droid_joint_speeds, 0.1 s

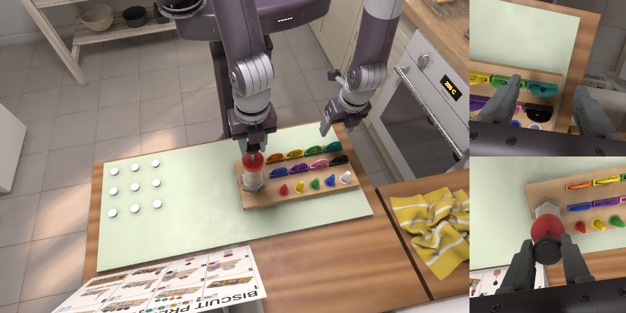R joints -14 30 32 87 0 31 14, 458 -89 214, 1 0 -100, 0 100 0, 34. L joints -3 33 48 84 0 22 2, 388 172 117, -12 0 -99, 1 100 0, 69. Torso joints 904. Base. Camera 824 -169 776, -53 5 -85, 19 98 -6

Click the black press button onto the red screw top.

[0.00, 0.06, 0.02, -0.03, 0.00, -0.05, 0.00, 0.72, 0.00, 0.00, 0.00, 0.00, 0.00, 0.00, 0.00, 0.26, 0.000, 0.000, 0.000, 0.00]
